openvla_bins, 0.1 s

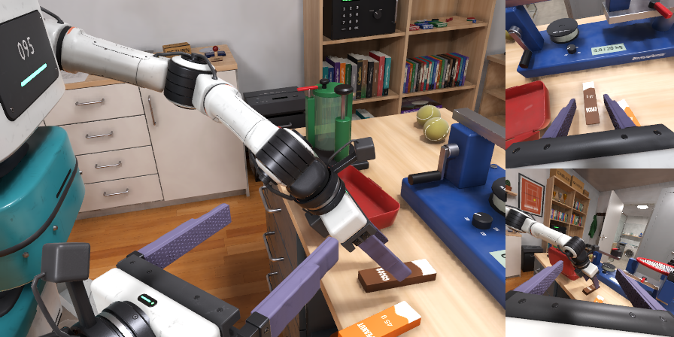R 17 68 418, 63 -36 69, 77 18 -61, 128. L 217 138 635, 68 59 44, 16 46 -87, 66. Camera 500, -8 -87 -48

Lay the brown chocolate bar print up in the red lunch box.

128 128 128 128 128 128 255 133 133 131 128 128 128 132
